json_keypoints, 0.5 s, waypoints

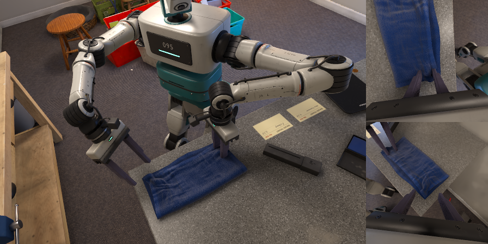R 547 154 69, -8 49 -87, 99 17 0, 76. L 318 318 20, 0 0 -100, -46 -89 0, 34. Camera 743 556 741, -48 -44 -75, -57 81 -11
{"right": {"points": [557.1, 95.4, 172.9, 500.1, 146.4, 68.7, 594.6, 162.4, 69.0]}, "left": {"points": [317.7, 317.9, 139.7, 305.5, 293.7, 19.7, 330.3, 341.8, 19.7]}}

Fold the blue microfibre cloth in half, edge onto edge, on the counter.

{"right": {"points": [557.1, 95.3, 172.8, 500.2, 146.3, 68.6, 594.6, 162.3, 68.9]}, "left": {"points": [317.5, 317.8, 137.6, 307.7, 298.0, 17.6, 328.0, 337.2, 17.6]}}
